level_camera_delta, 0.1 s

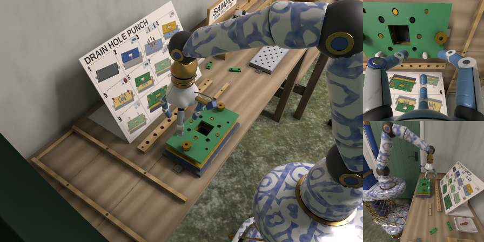R 15 663 595, -1 100 0, -90 0 -43, 70, tips 0 -44 147, 37 21 147, -37 22 146. Base. Camera 768, 2 75 67, 100 -2 0

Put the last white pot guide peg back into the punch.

R535476494500498500506t500498500i503502500m498502500
